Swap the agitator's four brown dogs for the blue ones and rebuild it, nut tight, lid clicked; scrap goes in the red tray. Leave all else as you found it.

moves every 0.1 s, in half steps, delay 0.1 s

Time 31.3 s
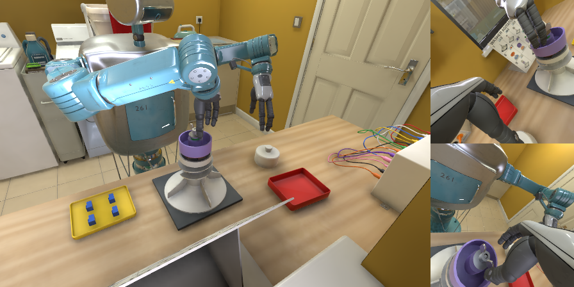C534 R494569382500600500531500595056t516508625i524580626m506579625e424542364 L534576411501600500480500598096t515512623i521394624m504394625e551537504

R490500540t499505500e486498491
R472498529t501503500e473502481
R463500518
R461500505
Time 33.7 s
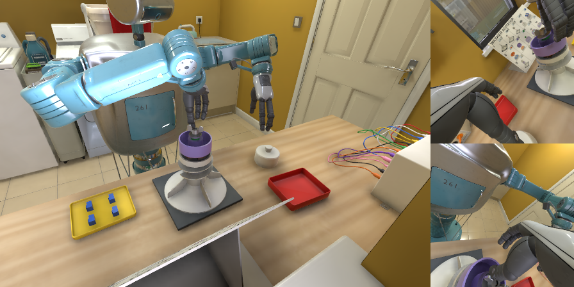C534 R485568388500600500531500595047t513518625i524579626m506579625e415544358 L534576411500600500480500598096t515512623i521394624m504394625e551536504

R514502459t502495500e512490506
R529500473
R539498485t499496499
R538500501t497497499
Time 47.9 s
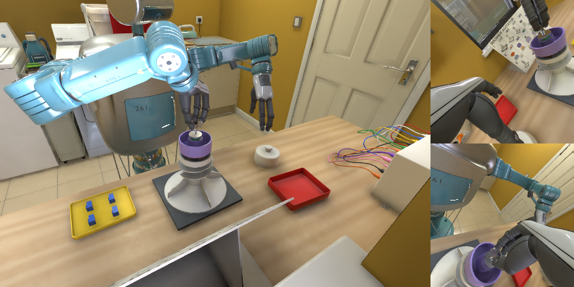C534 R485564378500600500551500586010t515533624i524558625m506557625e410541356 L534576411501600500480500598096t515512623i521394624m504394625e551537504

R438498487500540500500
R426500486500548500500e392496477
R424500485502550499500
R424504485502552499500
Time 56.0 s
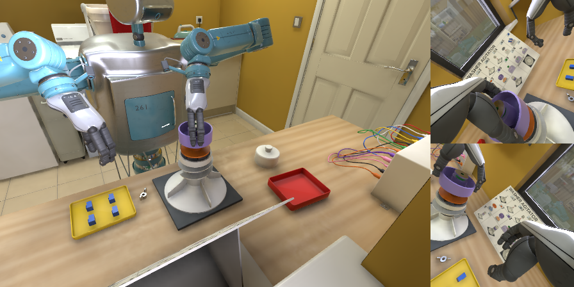C534 R434571350500600500578500437046t515516624i524578625m506577625e345545358 L485569377500600500484500599085t515506625i522405625m504405625e532520455

L513458510e502482519
Re498494501 L532474526e518490537
L555490543
L575500559
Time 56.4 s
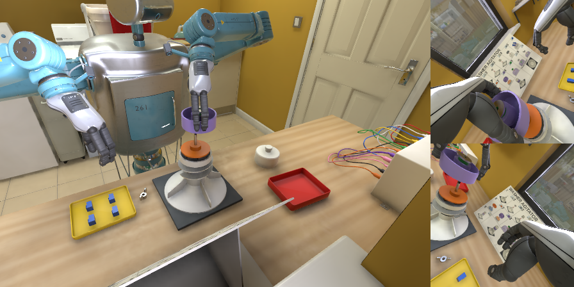C534 R434571350500600500578500438046t515516624i524578625m506577625e345544358 L489560380500600500484500599085t515505625i522406625m504405625e533517460

L584508564
L582530561
R501500502 L572556556e542544579
R509498506 L558580546e531544564
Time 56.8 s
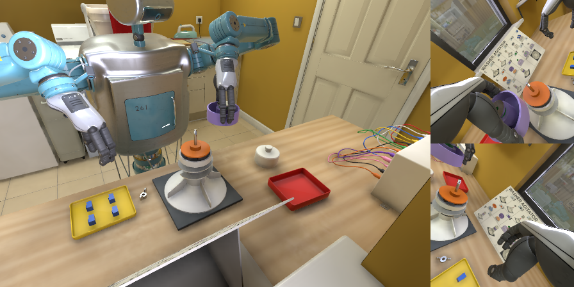C534 R434571350500600500578500438046t515516624i524578625m506577625e345544358 L507564394500600500484500599085t515505625i522405625m504405625e546525481

R521494511 L545594536
R542488519 L536602528
R562482528 L533604523
R577478539 L530606523
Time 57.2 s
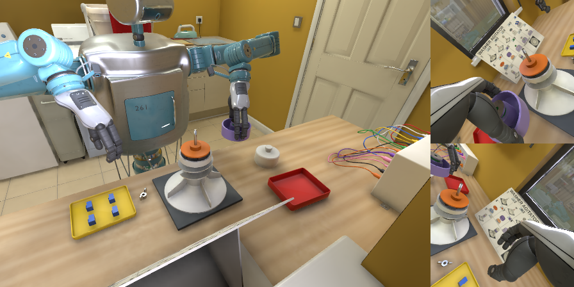C534 R440569353500600500578500438046t515516624i524578625m506577625e354541355 L517585402500600500484500599085t515505625i522405625m504405625e551537490

R588476546 L528606524e508546524
R592478548 L523602520
R593486547e608466496 L518598514
R595492546e608468506 L512588509
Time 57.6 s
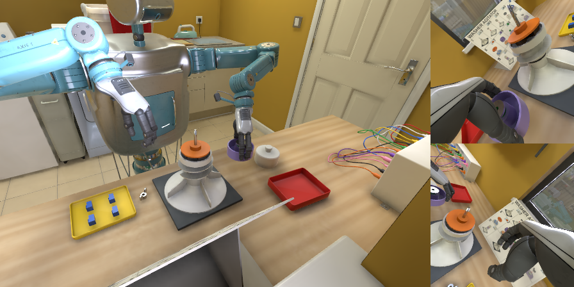C534 R457565362500600500578500437046t515516624i524578625m506577625e371536351 L522605406500600500484500599085t515505625i522405625m504405625e553545494

R592496545 L505572504
R584500541499502498500 L500548500
R572504536 L498528501t500490502i499508501m501504500
R551504524 L500510500t500497500i500503500m500501500
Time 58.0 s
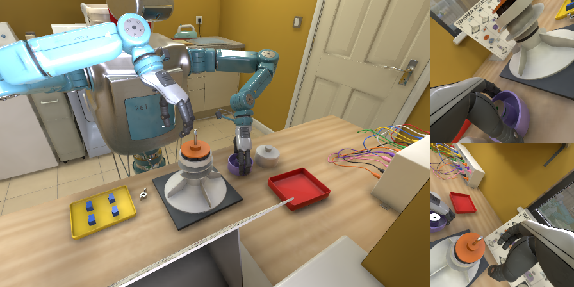C534 R478564372500600500577500437046t515516624i524578625m506577625e398530354 L524621407500600500484500599085t515505625i522405625m504405625e553553493

R531502514 L500502500t500501500i500499500m500499500
R515500506 Lt500501500i500499500m500499500
R504500502 Lt500502500i500498500m500498500
Lt500501500i500498500m500497500
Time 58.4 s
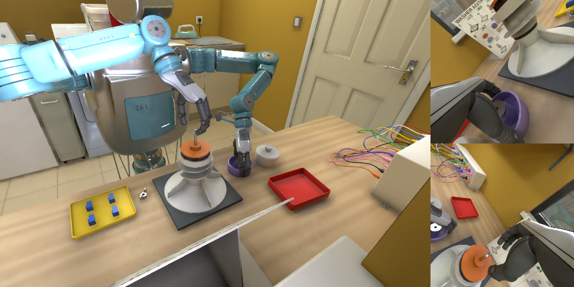C534 R484565375500600500577500437046t515516624i524578625m506577625e402530356 L524622407500600500484500599089t515508624i522404625m504404625e553553493

Lt500503499i500493500m500493500
Lt500503499i500492499m500491500
Lt500503499
hold
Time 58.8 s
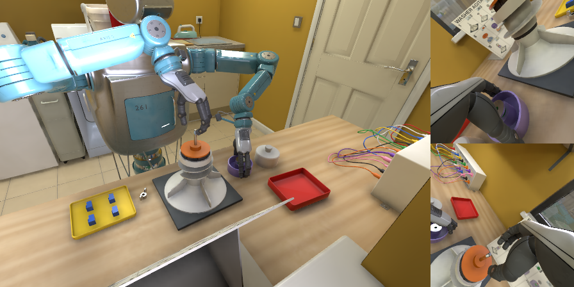C534 R484565375500600500577500437046t515516624i524578625m506577625e402530356 L524622407500600500484500599096t515511623i522396625m504398626e553553493

Lt500501500i500498499
Li500497499
R501502502 L500498500t500499500
R504510505 L500486500
R509520508 L500470500
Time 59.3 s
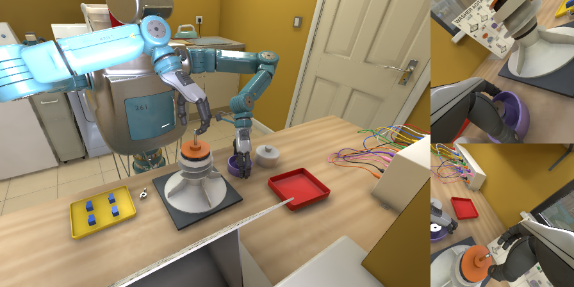C534 R484565375500600500577500437046t515516624i524578625m506577625e402530356 L524622407500600500484500599096t515513623i522396625m504394625e553553493

R509534508 L500446500
R506544508e505516496 L501424502
R504550505e502516496 L507408502
R501550502 L516402505500498500500
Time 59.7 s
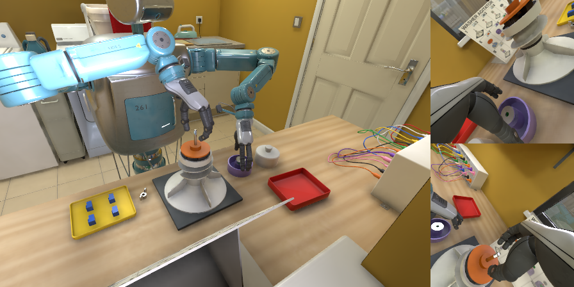C534 R486571377500600500577500437046t515516624i524578625m506577625e404533355 L524611407500600500484500599096t515512623i522394624m504394625e553548495

R500542500 L528398511500496500500
R499530498t500505500i499496500m500497500 L534400515e493462530
R500514500t500506500i499495500m500495500 L534404515500498500500e493466528
Ri500495500m500495500 L530418513500496500500e493476520
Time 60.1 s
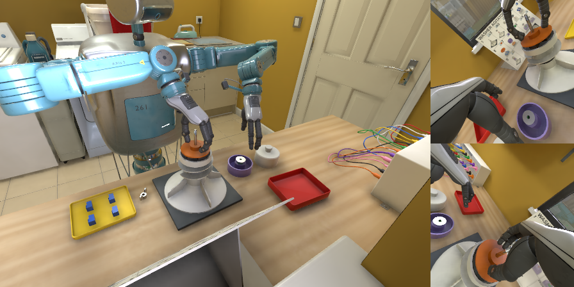C534 R486580377500600500577500437045t515517624i524577625m506577625e404537355 L529590409500600500482500598096t515512623i522394624m504394625e552540501

Rt500504500i500495500m500495500 L522444509e495484514
Rt500504500i500495500m500495500 L514466505
Ri500495500m500495500 L507484500
Rt500501500i500495500m500495500
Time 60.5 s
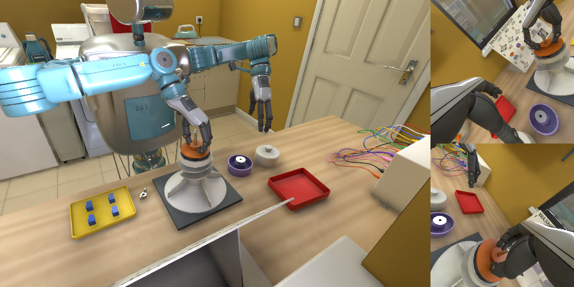C534 R486581377500600500577500437033t515523624i524570625m506571625e404538354 L534576411500600500480500598096t515512623i522394624m504394625e551536505

Rt500499500i500495500m500495500 L500500500
Ri500495500m500495500
Ri500500499m500495500
Ri500501500m500495500
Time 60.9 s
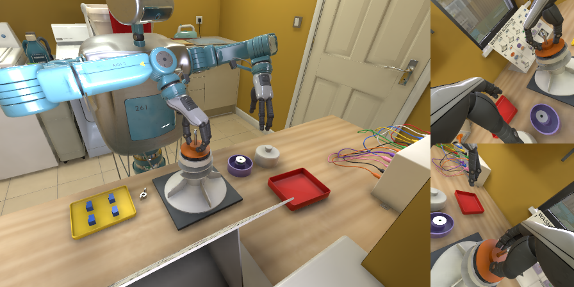C534 R486581377500600500577500437028t515522625i524565626m506565625e404538354 L534576411500600500480500598096t515512623i522394624m504394625e551536504

Rt501503500i500498500m500499500
Rt501508499i500495500m500498499
Rt501512498i499493499m500496498
Rt500509498i499495499m500497498
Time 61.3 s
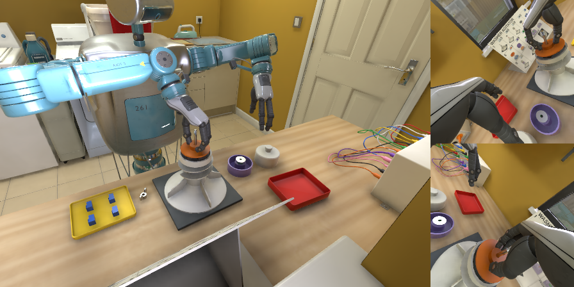C534 R486581377500600500577500437026t515522625i524565626m506563626e404538354 L534576411500600500480500598096t515512623i522394624m504394625e551536504

Rt500509498i499494498m500495498 Li499500500m500502500
Li497500500m500523498
Li495500499m501551480
Ri499495499 Li495500499m502554461
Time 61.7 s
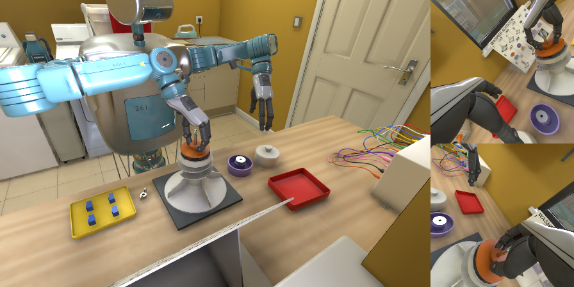C534 R486581377500600500577500437025t515523624i524564626m506563625e404538354 L534576411500600500480500598096t515512623i521394624m504400625e551536504

Lm502538457
hold
hold
Lm500502493
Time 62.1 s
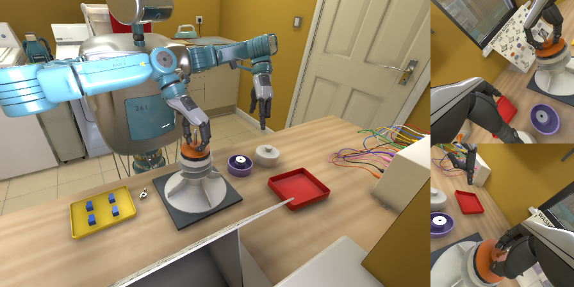C534 R486581377500600500577500437025t515523624i524564626m506562625e404538354 L534576411500600500480500598070t515512623i516398625m506455582e551536504

Lm500500494
hold
hold
hold
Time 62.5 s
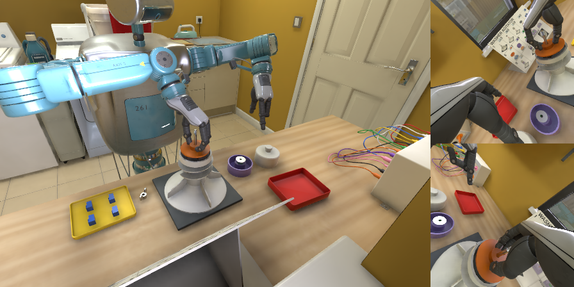C534 R486581377500600500577500437025t515523624i524564626m506562625e404538354 L534576411500600500480500598070t515512623i516398625m506456574e551536504

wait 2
R500492500 Lt500492501i499504500
R500480500 Lt500487501i499509500
R500464500 Lt500486502i499510500
R500450500 Li500506499
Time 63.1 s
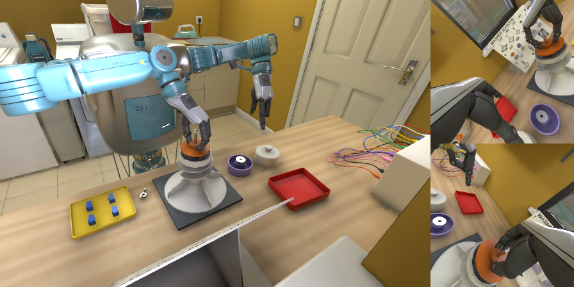C534 R486579377500600500577500437025t515523624i524564626m506563625e404537355 L534576411500600500480500598062t515507623i515404626m506456574e551536504

R500440500 Li500507499
R499436498 Lt500498498i500510500
R492446493 Lt500495499i500511500
R485458484500502500500 Lt500492499i500512500
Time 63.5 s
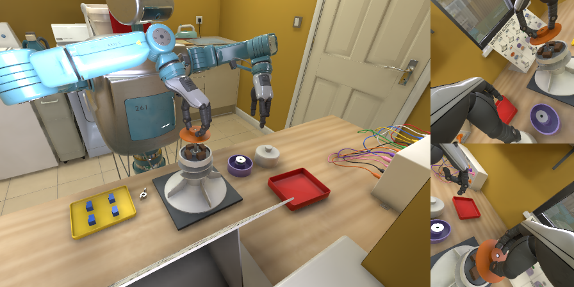C534 R486567377500600500577500437025t515523624i524564626m506562625e404531356 L534576411500600500480500598046t515496625i515414625m506456574e551536504

R468476461500504500500t501511498i499494498e460492490 Lt500490500i500512500
R451492439500506500500t501512498i499493498m500495498e437502483 Lt500490500i500506500
R439504423500506500500t501511498i499494498e424514480 Lt500490500i500505500
R436512418501506502500t500509499i499495499m500496499e418520482 Lt500490500
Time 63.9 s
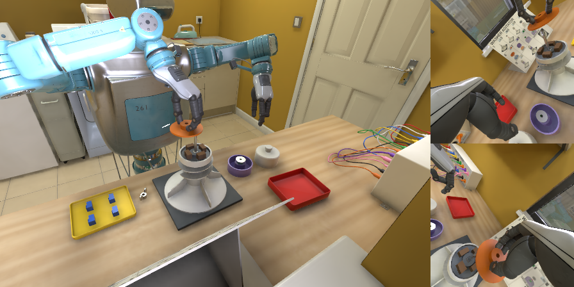C534 R480561369500600500576500435025t515523624i524563626m506562625e396529354 L534576411500600500480500598029t515486625i515428626m506456574e551536504

R440536425501506502500t500510498e428534484 Lt501500499i501506499
R449560436500506500500t501511498i499494499e435544487 L497500500t501496499i501509498m500500498
R458584449498506501500t501512497m500494497e444548490 L492502496500498500500t500497500i500501500m500500501
R470596460498506501500t501509498i499495498m500495498 L483502488500496500500t500496500i500501500m500500501
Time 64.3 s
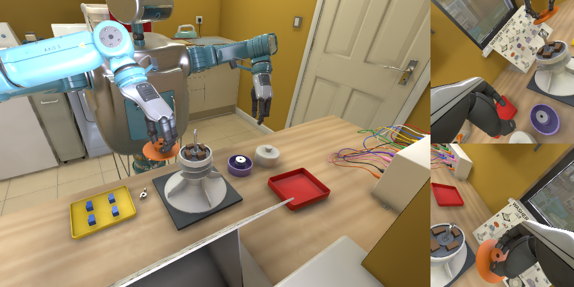C534 R467568353500600500573500431025t514524625i524564626m506563626e380536351 L534576411500600500480500598020t515480624i516433625m506456574e551536504

R477602470500506500500 L466500475500492500500t499500501i499496501
R478604474500504500500 L449502463500488500500t500499500
R479606476500504500500i499495499 L435502451500484500500
R482604476499504498500 L426502446500482500500t500499500i500499500e484464409
